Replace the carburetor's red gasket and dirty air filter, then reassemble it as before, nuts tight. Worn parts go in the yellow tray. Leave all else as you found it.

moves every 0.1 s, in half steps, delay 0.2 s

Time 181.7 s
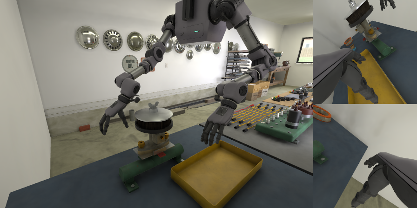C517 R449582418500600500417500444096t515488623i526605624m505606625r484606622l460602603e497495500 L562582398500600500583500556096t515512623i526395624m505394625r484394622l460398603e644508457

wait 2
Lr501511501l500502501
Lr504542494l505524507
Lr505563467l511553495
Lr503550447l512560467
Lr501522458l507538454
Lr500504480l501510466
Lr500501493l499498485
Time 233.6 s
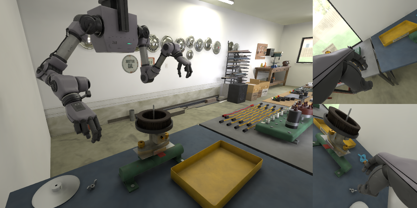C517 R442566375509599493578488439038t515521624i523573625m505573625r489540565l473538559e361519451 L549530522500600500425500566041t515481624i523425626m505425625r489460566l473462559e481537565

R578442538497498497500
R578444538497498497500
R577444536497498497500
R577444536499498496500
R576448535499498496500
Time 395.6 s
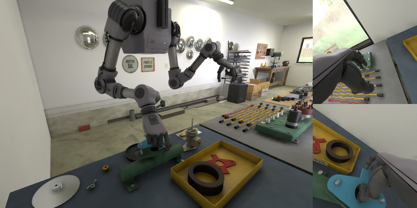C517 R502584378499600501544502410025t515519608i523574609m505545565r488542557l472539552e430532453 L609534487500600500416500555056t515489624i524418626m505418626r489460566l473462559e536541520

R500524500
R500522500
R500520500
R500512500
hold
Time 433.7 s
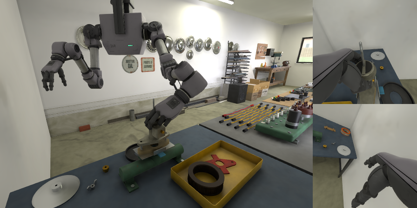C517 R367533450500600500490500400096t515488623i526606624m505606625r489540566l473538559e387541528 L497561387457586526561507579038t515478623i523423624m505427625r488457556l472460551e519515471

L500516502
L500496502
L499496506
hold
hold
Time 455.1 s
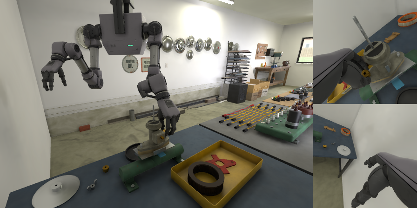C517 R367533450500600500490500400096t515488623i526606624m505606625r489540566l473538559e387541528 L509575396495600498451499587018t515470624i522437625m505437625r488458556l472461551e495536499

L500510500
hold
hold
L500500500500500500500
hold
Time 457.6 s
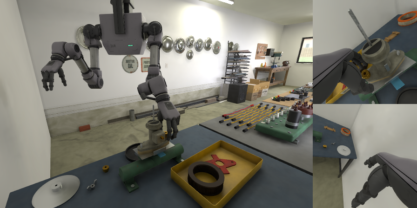C517 R367533450500600500490500400096t515488623i526606624m505606625r489540566l473538559e387541528 L509577396495600497451500587060t515491624i524416625m505416625r489460565l473462559e495536499

hold
L505500493493500511500
L512500483486498523500
L516500478488498521500
L514500481
L521500488
L534500497
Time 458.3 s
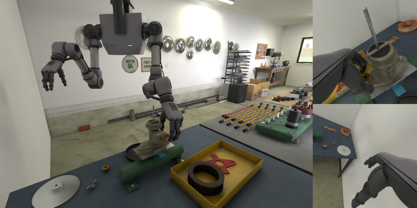C517 R367533450500600500490500400096t515488623i526606624m505606625r489540566l473538559e387541528 L511577392484598491451500587060t515491624i524416625m505416625r489460566l473463559e500536499

L539500488t500497500
L531498471
L508496459t499492501
L484496457t502490501
L463500473t505491501
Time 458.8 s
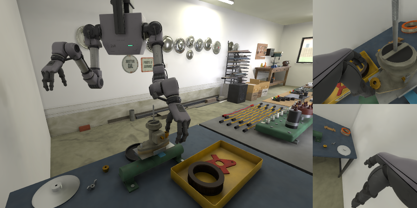C517 R367534450500600500490500400096t515488623i526606624m505606625r489540566l473538559e387541528 L518577389483598491451499587066t513497624i524416625m505416625r489460566l473463559e506535496

L453500495t508495501
L460504520t507502500
L476506539t504505500
L500504542t502508500
L522504538t498510500
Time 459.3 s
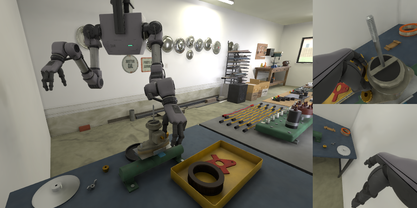C517 R367533449500600500490500400096t515488623i526606624m505606625r489540566l473538559e387541528 L511576385483598490451500587051t518481624i524416625m505416625r489460566l473463559e500534494

L538504516t496509500
L544502496t494505500
L534498475t493499500
L514498460t494492500
L490498459t497489500
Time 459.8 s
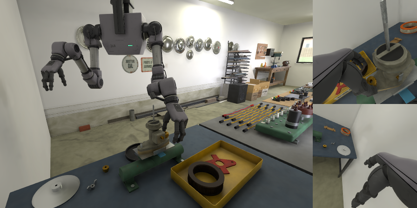C517 R367533450500600500490500400096t515488623i526606624m505606625r489540566l473538559e387541528 L516577391482598491450499587069t519500624i524416625m505416625r489460566l473463559e505535498

L469498467t503487500
L455500490498500500500t508489501
L451500513t511494501
L467506535t510503501
L495508547t506508501
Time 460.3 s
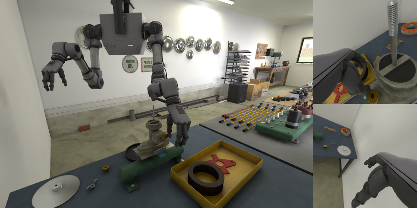C517 R367533449500600500490500400096t515488623i526606624m505606625r489540566l473538559e387541528 L515576383483598490451500587053t508483623i524416625m505416625r489460566l473463559e503532491

L520506538t502511501
L537506525t497511501
L542504500t495508500
L540500478t494501500
L518496462t494494500
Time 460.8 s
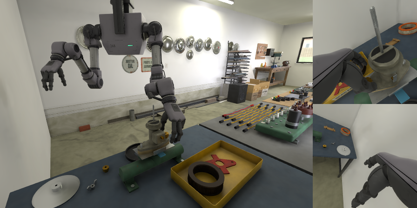C517 R366533450500600500490500400096t515488623i526606624m505606625r489540566l473538559e387541528 L513577391482598490451500587062t523493625i524416625m505416625r489460566l473463559e503536498

L496496456t495488500
L470498465t500485500
L454498484t506487501
L453500511t511492501
L463506532t510502501
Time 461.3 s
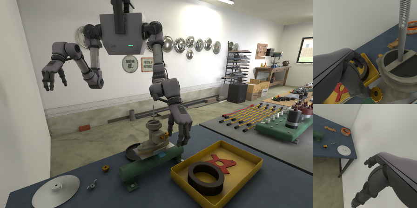C517 R368534450500600500490500400096t515488623i526606624m505606625r489540566l473538559e387541528 L517577384483598491452500588063t504493623i524416625m505416625r489460566l473463559e504533491

L490508543t507507501
L516508543t502510501
L535506525t498511501
L545504506t495510500
L540500482t491503500
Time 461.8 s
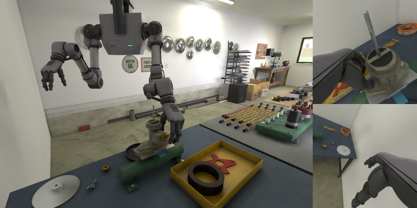C517 R366533450500600500490500400096t515488623i526606624m505606625r489540566l473538559e387541528 L512577390482598490451500587056t524487624i524416625m505416625r489460566l473463559e503536498

L525498463t493495500
L498496458t494489500
L474496462t500486500
L456498484t505487501
L452500505t511489501
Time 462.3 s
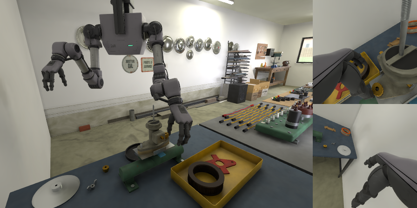C517 R367534450500600500490500400096t515488623i526606624m505606625r489540566l473538559e387541528 L518577386483598491451500587069t509500623i524416625m505416625r489460566l473463559e506533493

L458502522t517494502
L474506539t515506502
L506510544t508512502
L533508531t501514501
L543504508t497513500
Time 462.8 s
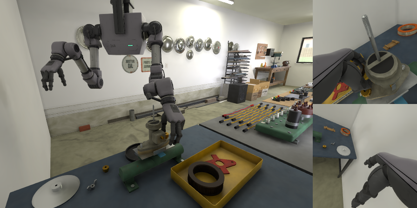C517 R367533449500600500490500400096t515488623i526606624m505606625r489540566l473538559e387541528 L510576387483598490452501587046t519477623i524416625m505416625r489460566l473463559e500535495

L543504488t490507500
L527500469t489498500
L508498459t488490500
L490496461t490482501
L477496470t493475501
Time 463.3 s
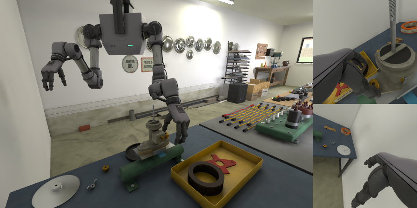C517 R367533450500600500490500400096t515488623i526606624m505606625r489540566l473538559e387541528 L516578389482598491451499587077t523508623i524416625m505416625r489460566l473463559e505534495

L473498489t497470500
L479498510t499468499
L499502532t498476497
L516502539t498486498
L535502527t495495499
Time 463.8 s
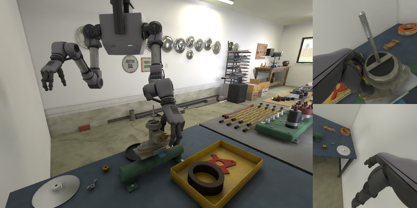C517 R367533449500600500490500400096t515488623i526606624m505606625r489540566l473538559e387541528 L510577386482598490451500587058t515489623i524416625m505416625r489460566l473463559e500534493

L550502513t491501501
L552502493t487504501
L548502479t482503500
L529502473t478499499
L504504480t476501499
